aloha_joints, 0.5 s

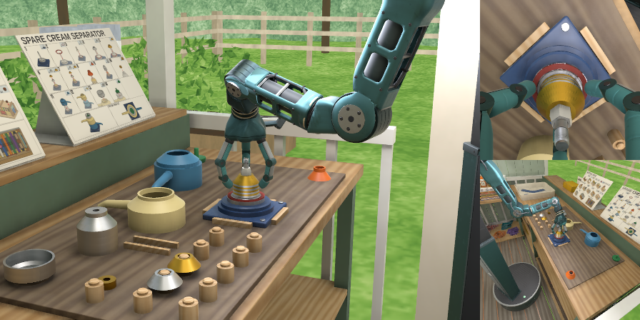R joints 43 13 94 -33 -85 -127, 335 -321 94, -1 1 -100, 17 99 1, 67, tips 0 -41 152, 37 21 153, -36 21 152. Torso joints 811. Base. Camera 546 991 491, -14 -96 -26, -99 15 0
[0.756, 0.227, 1.648, -0.568, -1.479, -2.223, 0.46, 0.000, -0.041, 0.152, 0.037, 0.021, 0.153, -0.036, 0.021, 0.152, 0.811, 0.000, 0.000, 0.000]

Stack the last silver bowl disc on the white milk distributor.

[0.726, 0.244, 1.724, -0.562, -1.553, -2.281, 0.47, 0.000, -0.043, 0.152, 0.038, 0.022, 0.153, -0.038, 0.022, 0.152, 0.811, 0.000, 0.000, 0.000]
